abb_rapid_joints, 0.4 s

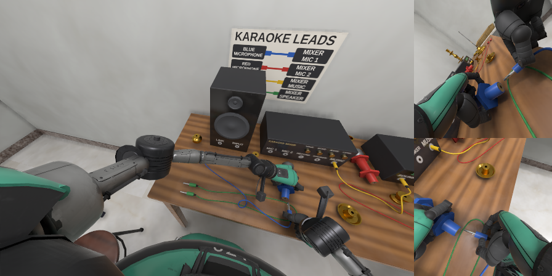R joints -25 45 -19 134 5 -84 146, 293 -233 21, 40 40 -82, -2 -89 -45, 3, tips 18 33 107, 19 57 108, 6 45 63, -10 43 56, -22 42 51. L joints 59 3 -97 67 87 -14 -44, 414 -236 24, 21 -33 -92, 1 94 -34, 13, tips 17 -28 107, 26 -67 107, 6 -45 63, -10 -43 56, -22 -42 51. Torso joints 319. Base. Head 14 45. Camera 102 20 593, 65 17 -74, 24 -97 -1
T_ROB_R: MoveAbsJ [-25.2,44.8,-18.8,134.4,4.5,-83.6,146.2], vmax, fine, tool0;
T_ROB_R: g_MoveTo 2.8;
T_ROB_R: Set_thumb [17.9,33.2,106.6];
T_ROB_R: Set_index [19.1,57.2,108.3];
T_ROB_R: Set_middle [6.4,44.8,62.8];
T_ROB_R: Set_ring [-10.0,42.7,56.0];
T_ROB_R: Set_little [-21.8,41.6,51.0];
T_ROB_L: MoveAbsJ [59.4,3.1,-97.2,67.3,87.4,-14.1,-43.6], vmax, fine, tool0;
T_ROB_L: g_MoveTo 12.9;
T_ROB_L: Set_thumb [17.5,-27.8,106.6];
T_ROB_L: Set_index [26.0,-66.8,106.7];
T_ROB_L: Set_middle [6.4,-44.7,62.6];
T_ROB_L: Set_ring [-10.4,-42.6,55.9];
T_ROB_L: Set_little [-21.9,-42.1,50.8];
Set_torso [318.7];
Set_base [0.0,0.0,0.0];
Set_head [14.0,45.0];

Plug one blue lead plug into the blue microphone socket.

T_ROB_R: MoveAbsJ [-25.3,47.2,-18.6,134.1,6.0,-80.9,145.0], vmax, fine, tool0;
T_ROB_R: g_MoveTo 0.0;
T_ROB_R: Set_thumb [17.8,38.2,103.7];
T_ROB_R: Set_index [20.3,49.2,103.4];
T_ROB_R: Set_middle [6.5,44.5,63.5];
T_ROB_R: Set_ring [-10.2,43.0,55.9];
T_ROB_R: Set_little [-21.4,41.4,51.4];
T_ROB_L: MoveAbsJ [59.2,2.8,-97.2,66.9,87.5,-14.1,-44.1], vmax, fine, tool0;
T_ROB_L: g_MoveTo 0.0;
T_ROB_L: Set_thumb [21.6,-50.0,94.8];
T_ROB_L: Set_index [21.7,-47.6,96.5];
T_ROB_L: Set_middle [6.4,-44.7,62.5];
T_ROB_L: Set_ring [-10.7,-43.0,55.8];
T_ROB_L: Set_little [-21.5,-42.1,50.7];
Set_base [-0.1,-0.1,0.0];
